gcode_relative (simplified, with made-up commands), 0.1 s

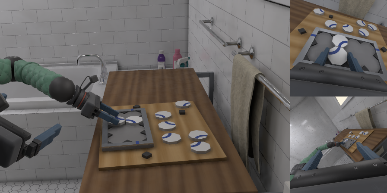R 629 -49 1151, 8 99 -10, 91 -12 -41, 110. L 607 515 891, 79 25 -57, 30 -95 0, 59. Base. Camera 970 -573 1404, -21 91 -36, 98 21 -4

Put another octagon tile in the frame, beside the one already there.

T2 G91 G1 X0.1 Y0.1 Z-0.9 A0.0 B0.0 C0.0 S50.1
